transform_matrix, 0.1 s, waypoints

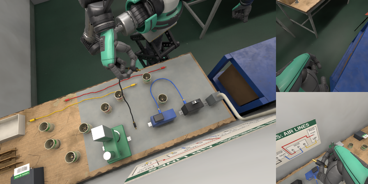R 407 -505 1256, 53 40 -75, 39 -90 -20, 0, tips 18 36 106, 19 57 108, 6 45 63, -10 43 56, -22 42 51. L 433 307 982, 50 -8 -86, 59 -70 40, 13, tips 17 -27 106, 17 -67 107, 7 -43 74, -10 -41 66, -22 -39 59. Base. Camera 607 -614 1609, -35 19 -92, 63 77 -8
right matrix: 0.753 0.395 0.527 0.407 0.189 -0.896 0.401 -0.505 0.631 -0.202 -0.749 1.256; gripper: 0.000; thumb: 0.018 0.036 0.106; index: 0.019 0.057 0.108; middle: 0.006 0.045 0.063; ring: -0.010 0.043 0.056; little: -0.022 0.042 0.051
left matrix: 0.636 0.587 0.501 0.433 0.708 -0.702 -0.077 0.307 0.306 0.404 -0.862 0.982; gripper: 0.013; thumb: 0.017 -0.027 0.106; index: 0.017 -0.067 0.107; middle: 0.007 -0.043 0.074; ring: -0.010 -0.041 0.066; little: -0.022 -0.039 0.059
base: 0.000 0.000 0.000

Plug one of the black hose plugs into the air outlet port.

right matrix: 0.771 0.329 0.545 0.377 0.120 -0.916 0.382 -0.492 0.625 -0.229 -0.746 1.254; thumb: 0.019 0.059 0.090; index: 0.024 0.032 0.087
left thumb: 0.017 -0.026 0.107; index: 0.017 -0.068 0.107; middle: 0.007 -0.044 0.074; little: -0.021 -0.040 0.059
base: 0.000 -0.001 0.000
